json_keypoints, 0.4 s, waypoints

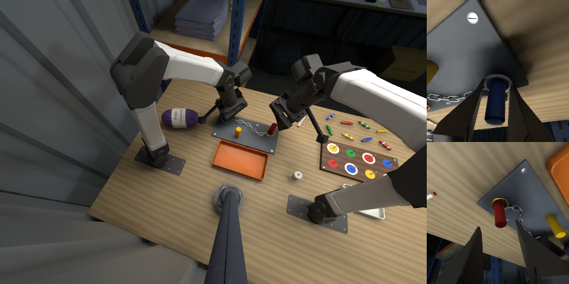R 308 -120 904, 16 27 -95, -85 53 0, 50. L 323 112 829, 23 -22 -95, 67 74 0, 38. Camera -100 21 1426, 43 15 -89, 33 -95 0
{"right": {"points": [288.3, -152.2, 1018.3, 337.9, -138.4, 904.3, 278.2, -100.9, 904.6]}, "left": {"points": [295.1, 138.0, 942.2, 342.8, 133.4, 828.4, 303.4, 90.1, 828.7]}}

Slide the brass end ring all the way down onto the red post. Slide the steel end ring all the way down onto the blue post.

{"right": {"points": [275.0, -171.0, 1036.8, 322.7, -159.2, 921.8, 263.8, -121.5, 922.5]}, "left": {"points": [294.8, 138.3, 935.1, 341.0, 131.8, 821.3, 304.9, 91.9, 821.6]}}
